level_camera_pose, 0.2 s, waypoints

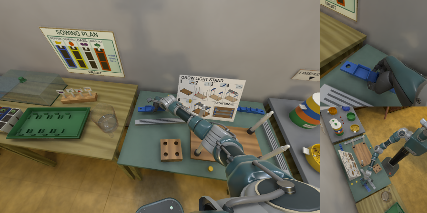R -42 736 557, -36 93 -2, -5 0 100, 18, tips 15 24 124, 15 71 125, 6 45 64, -10 41 57, -22 41 51. Base. Head -15 52. Camera 797, 0 79 61, 100 0 0
R489684389464593498495500600018t500500500i500500500m500500500r500500500l500500500 B500500500 E500500

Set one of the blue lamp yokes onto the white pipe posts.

R490682388465593497492500600003t500507499i501492499
